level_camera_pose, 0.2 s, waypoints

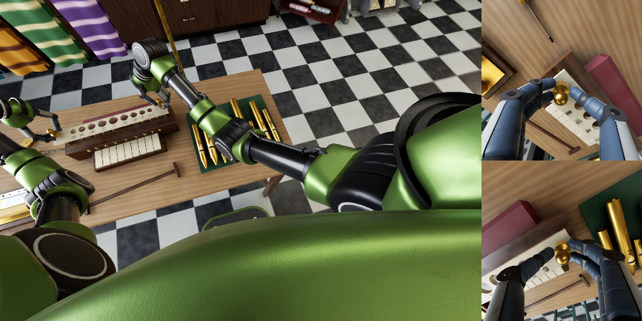R -323 600 485, 1 100 0, 100 0 -10, 21, tips 0 -19 145, 12 18 146, -12 18 147. L -698 601 350, 0 100 -1, 44 0 90, 20, tips 0 20 145, 12 -17 146, -12 -18 147. Base. Head -16 68. Camera 751, 0 93 37, 100 0 0
R419650371501600500600500490021t500500500i500500500m500500500 L326650338500600499544500590020t500500500i500500500m500500500 B500500500 E500500

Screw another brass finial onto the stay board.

R419650371500600500588500547021 L326650338500600499486501599021t500499500
